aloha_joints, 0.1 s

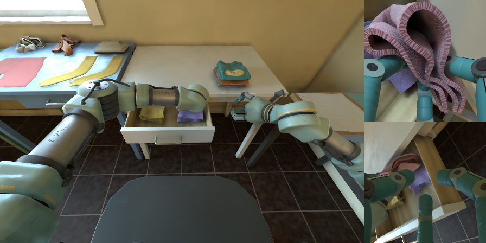R joints 40 55 -40 134 61 -86 -110, 534 -229 889, 78 24 -58, -55 -17 -82, 28, tips 0 -22 147, 19 11 147, -19 11 147. L joints 83 5 -100 85 61 -90 -61, 655 -45 819, 74 0 -67, 67 0 74, 12, tips 0 16 145, 12 -7 145, -11 -7 144. Torso joints 262. Base. Head 0 49. Camera 104 -2 1294, 66 0 -75, 0 -100 0
[1.444, 0.095, -1.737, 1.484, 1.068, -1.577, -1.069, 0.09, 0.000, 0.016, 0.145, 0.012, -0.007, 0.145, -0.011, -0.007, 0.144, 0.705, 0.958, -0.691, 2.338, 1.058, -1.502, -1.915, 0.20, 0.000, -0.022, 0.147, 0.019, 0.011, 0.147, -0.019, 0.011, 0.147, 0.262, 0.000, 0.000, 0.000, 0.001, 0.850]

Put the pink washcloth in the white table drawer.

[1.441, 0.089, -1.737, 1.458, 1.059, -1.554, -1.090, 0.00, 0.000, 0.004, 0.139, -0.003, 0.002, 0.136, 0.003, 0.001, 0.136, 0.704, 0.958, -0.691, 2.338, 1.058, -1.502, -1.915, 0.20, 0.000, -0.022, 0.146, 0.020, 0.012, 0.147, -0.019, 0.011, 0.147, 0.262, 0.000, 0.000, 0.000, -0.001, 0.850]
